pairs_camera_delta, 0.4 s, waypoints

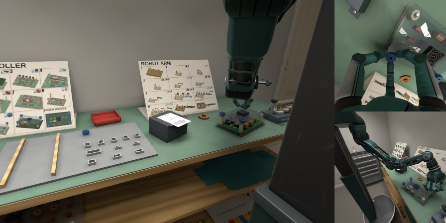R 380 -33 923, -3 93 36, -79 20 -58, 27, tips 0 -22 152, 20 12 152, -18 10 152. Base. Camera 365, 3 -93 -36

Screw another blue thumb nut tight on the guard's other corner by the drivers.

position x=+1 y=+0 z=+1 rotation rx=+1.0 ry=-12.5 rz=-4.8 grip=+1 thumb thumb_x=+0 thumb_y=-1 thumb_z=+0 index index_x=-1 index_y=+0 index_z=+0 middle middle_x=-1 middle_y=+1 middle_z=+1 | base forward=+0 left=+0 turn_left=+0.0
